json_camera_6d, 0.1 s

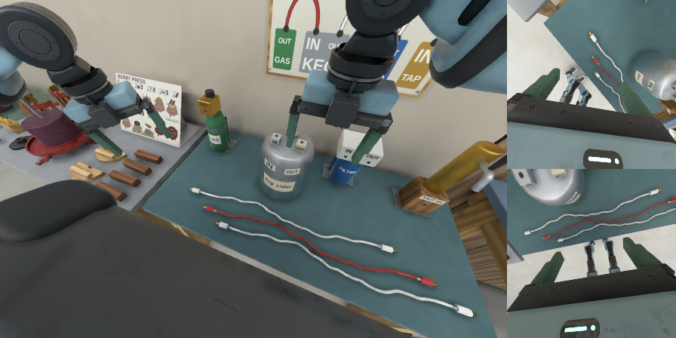R 129 -40 316, 0 64 77, 93 28 -23, 110. L -269 -67 406, 16 58 80, 92 -38 9, 110. Base. Camera 604, 0 -64 -77
{"right": {"position": [0.129, -0.040, 0.316], "rotation": [0.366, -0.715, 0.596, 0.931, 0.282, -0.234], "gripper": 0.110}, "left": {"position": [-0.269, -0.067, 0.406], "rotation": [-0.357, -0.718, 0.597, 0.921, -0.379, 0.093], "gripper": 0.110}, "base": [0.000, 0.000, 0.000]}

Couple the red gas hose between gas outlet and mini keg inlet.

{"right": {"position": [0.129, -0.040, 0.316], "rotation": [0.366, -0.715, 0.596, 0.931, 0.281, -0.234], "gripper": 0.110}, "left": {"position": [-0.268, -0.065, 0.415], "rotation": [-0.497, -0.634, 0.592, 0.842, -0.517, 0.153], "gripper": 0.110}, "base": [0.000, 0.000, 0.000]}
